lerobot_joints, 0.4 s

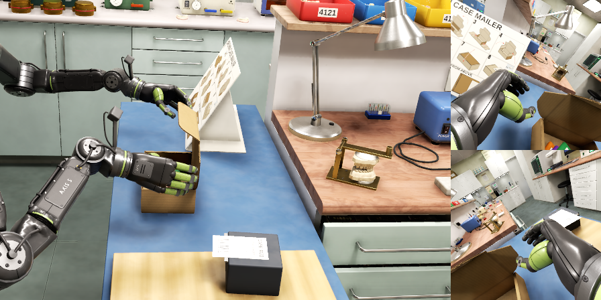R joints 19 40 -39 128 -18 -69 131, 518 -166 171, 75 51 -42, 60 -80 9, 38, tips 15 20 124, 21 73 126, 4 74 126, -13 74 121, -28 76 109. L joints 25 48 -27 97 60 -24 60, 594 214 158, 38 -82 -43, -92 -36 -14, 39, tips 15 -20 124, 21 -73 126, 4 -74 126, -13 -74 122, -28 -76 109. Torso joints 440. Base. Camera 240 -1293 778, 29 86 -43, 96 -28 8
{"right_j1.pos": 18.5, "right_j2.pos": 39.7, "right_j3.pos": -39.5, "right_j4.pos": 128.0, "right_j5.pos": -17.7, "right_j6.pos": -69.0, "right_j7.pos": 131.3, "right_grip.pos": 40, "right_thumb_x.pos": 15.1, "right_thumb_y.pos": 20.2, "right_thumb_z.pos": 124.5, "right_index_x.pos": 21.1, "right_index_y.pos": 73.4, "right_index_z.pos": 125.6, "right_middle_x.pos": 3.6, "right_middle_y.pos": 73.8, "right_middle_z.pos": 125.6, "right_ring_x.pos": -12.6, "right_ring_y.pos": 74.4, "right_ring_z.pos": 121.5, "right_little_x.pos": -27.7, "right_little_y.pos": 76.5, "right_little_z.pos": 109.0, "left_j1.pos": 24.9, "left_j2.pos": 47.6, "left_j3.pos": -27.4, "left_j4.pos": 97.5, "left_j5.pos": 60.3, "left_j6.pos": -23.6, "left_j7.pos": 60.0, "left_grip.pos": 40, "left_thumb_x.pos": 14.9, "left_thumb_y.pos": -19.8, "left_thumb_z.pos": 124.1, "left_index_x.pos": 20.6, "left_index_y.pos": -73.5, "left_index_z.pos": 125.5, "left_middle_x.pos": 3.7, "left_middle_y.pos": -73.8, "left_middle_z.pos": 125.6, "left_ring_x.pos": -12.8, "left_ring_y.pos": -73.8, "left_ring_z.pos": 121.7, "left_little_x.pos": -27.7, "left_little_y.pos": -76.1, "left_little_z.pos": 109.0, "t1.pos": 439.8, "forward.pos": 0.0, "left.pos": 0.0, "turn_left.pos": 0.0}

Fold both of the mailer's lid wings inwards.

{"right_j1.pos": 19.2, "right_j2.pos": 36.4, "right_j3.pos": -37.5, "right_j4.pos": 120.2, "right_j5.pos": -17.1, "right_j6.pos": -60.8, "right_j7.pos": 136.3, "right_grip.pos": 40, "right_thumb_x.pos": 15.3, "right_thumb_y.pos": 20.0, "right_thumb_z.pos": 124.5, "right_index_x.pos": 21.1, "right_index_y.pos": 73.5, "right_index_z.pos": 125.6, "right_middle_x.pos": 3.6, "right_middle_y.pos": 73.8, "right_middle_z.pos": 125.6, "right_ring_x.pos": -12.5, "right_ring_y.pos": 74.8, "right_ring_z.pos": 121.4, "right_little_x.pos": -27.7, "right_little_y.pos": 76.8, "right_little_z.pos": 109.0, "left_j1.pos": 24.0, "left_j2.pos": 33.1, "left_j3.pos": -19.5, "left_j4.pos": 97.1, "left_j5.pos": 38.7, "left_j6.pos": -34.0, "left_j7.pos": 77.9, "left_grip.pos": 41, "left_thumb_x.pos": 14.9, "left_thumb_y.pos": -19.1, "left_thumb_z.pos": 124.1, "left_index_x.pos": 20.0, "left_index_y.pos": -73.6, "left_index_z.pos": 125.5, "left_middle_x.pos": 3.7, "left_middle_y.pos": -73.9, "left_middle_z.pos": 125.5, "left_ring_x.pos": -12.6, "left_ring_y.pos": -74.5, "left_ring_z.pos": 121.4, "left_little_x.pos": -27.7, "left_little_y.pos": -76.1, "left_little_z.pos": 109.0, "t1.pos": 439.5, "forward.pos": 0.0, "left.pos": 0.0, "turn_left.pos": 0.0}
